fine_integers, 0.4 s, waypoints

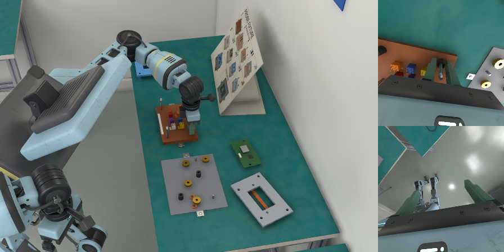R 328 -281 347, 0 0 -100, 0 -100 0, 110. L 410 474 35, 0 0 -100, 46 -89 0, 23. Base. Camera 785 -789 1337, -21 68 -70, 96 29 0
32818,-28090,34693,-31415,-4,-11,11000,40988,47372,3481,-30511,-7476,-21,2312,0,0,0

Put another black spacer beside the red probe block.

32832,-28079,34695,-31413,-7,-11,11000,40990,47377,3936,-30453,-7584,17,2712,0,6,0
